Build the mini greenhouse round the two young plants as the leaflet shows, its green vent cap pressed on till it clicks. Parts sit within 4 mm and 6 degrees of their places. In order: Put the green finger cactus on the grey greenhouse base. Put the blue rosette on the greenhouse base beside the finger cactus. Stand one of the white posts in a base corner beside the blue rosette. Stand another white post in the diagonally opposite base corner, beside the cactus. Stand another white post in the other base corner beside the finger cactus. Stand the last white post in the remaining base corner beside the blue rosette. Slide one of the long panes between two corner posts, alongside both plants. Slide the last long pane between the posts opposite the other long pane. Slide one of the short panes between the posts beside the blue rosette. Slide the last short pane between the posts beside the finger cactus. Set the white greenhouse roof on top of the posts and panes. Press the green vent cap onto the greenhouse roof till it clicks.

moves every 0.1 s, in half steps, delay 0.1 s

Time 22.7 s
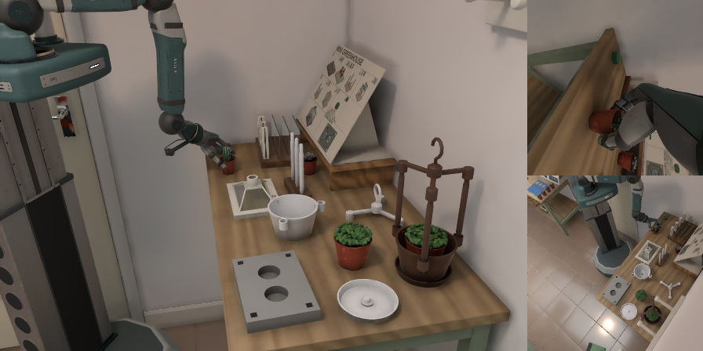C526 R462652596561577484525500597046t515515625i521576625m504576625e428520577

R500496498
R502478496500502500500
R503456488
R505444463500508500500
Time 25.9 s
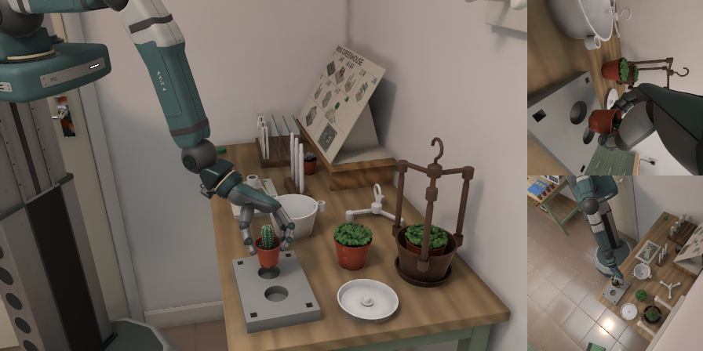C526 R497638445511578438598500519045t516516624i521576625m504576625e433514486

R515522439498508498500
R507512467
hold
R500500500500500500500
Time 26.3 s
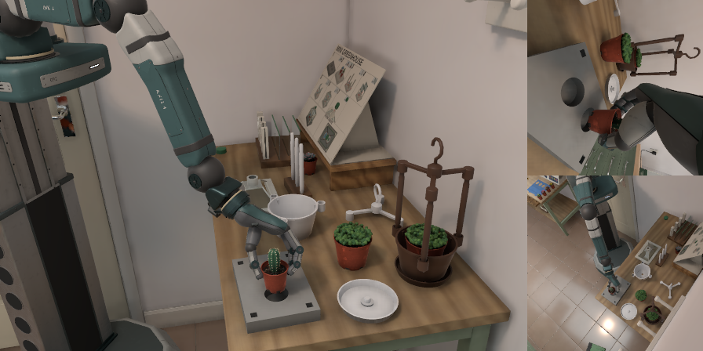C526 R499641436510577437599500515045t516516624i521576625m504576625e432520483

hold
hold
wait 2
R500510498
R502520496
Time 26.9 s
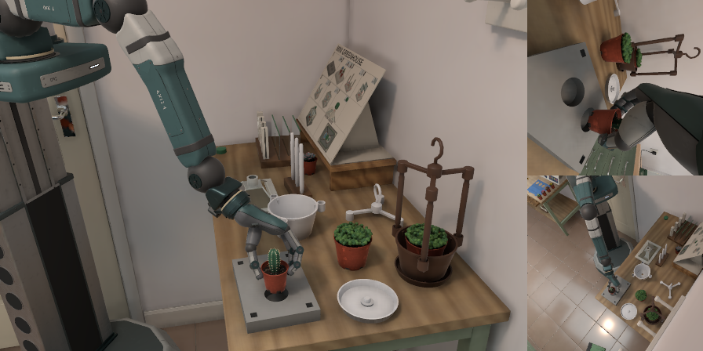C526 R499641436510577437599500515045t516516624i521576625m504576625e432520483

R502526496
R502526498
R500528500
R500524500
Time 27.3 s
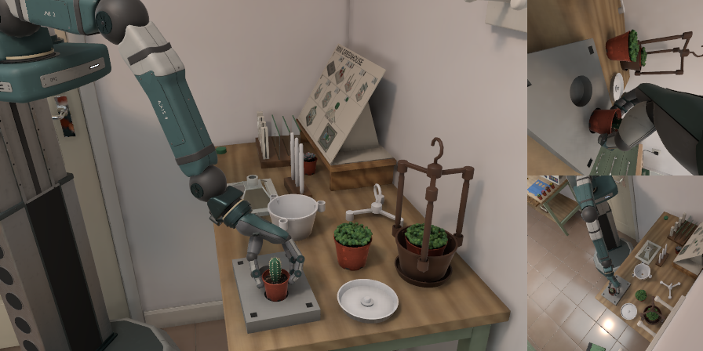C526 R499648436509577437599500515045t516516624i521576625m504576625e431526482

R498514500
hold
R500500502
hold
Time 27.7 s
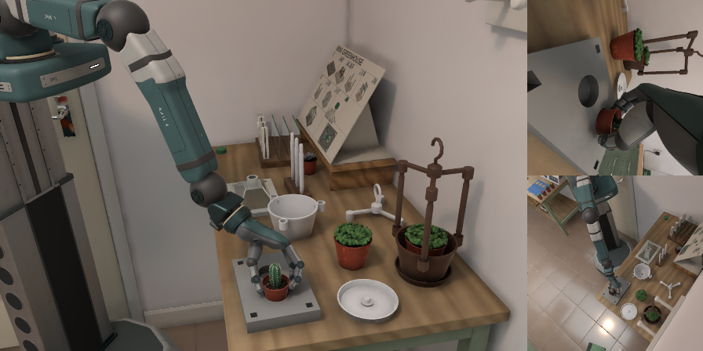C526 R499650436510577437599500515045t516516624i521576625m504576625e431528483

R500500500
hold
hold
hold
Rt500505500i499496500m500498500
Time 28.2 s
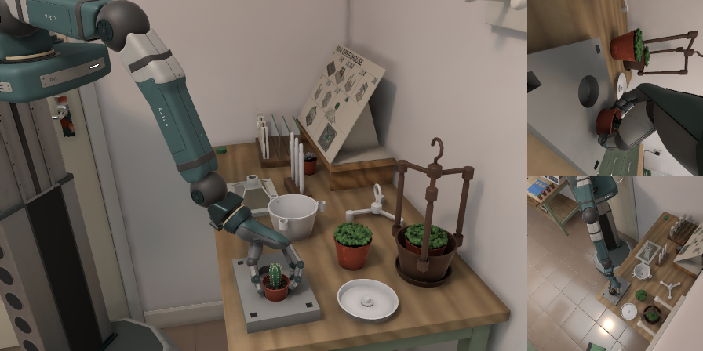C526 R499650436509577437599500515045t516516624i521576625m504576625e431528483

Rt500501500i500499500m500499500
R500500500t500498500i500502500m500502500
Rt500496500i500504500m500504500
Rt500493500i500509500m500509500
hold
